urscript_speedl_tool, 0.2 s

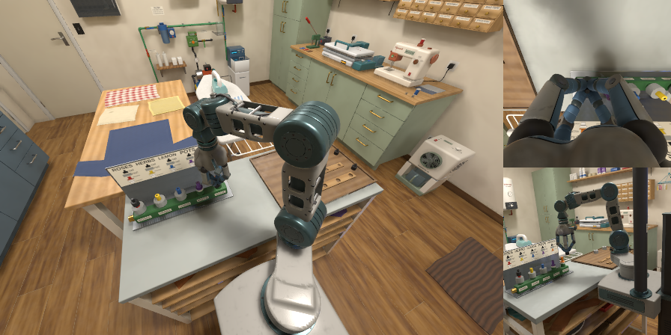R -131 515 440, 1 100 -1, -93 1 37, 6, tips 0 -13 157, 13 0 157, 0 13 157, -12 0 157. Base. Head -23 46. Camera 703, 0 72 70, 100 0 0

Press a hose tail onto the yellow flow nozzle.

speedl(in_tool([0.103, 0.202, -0.003, 0.00, 0.00, 0.00]), a=5)
rq_move(255)
set_thumb([0.000, 0.000, 0.000])
set_index([0.000, 0.000, 0.000])
set_middle([0.000, 0.000, 0.000])
set_ring([0.000, 0.000, 0.000])
set_base([0.000, 0.000, 0.00])
set_head([0.00, 0.00])
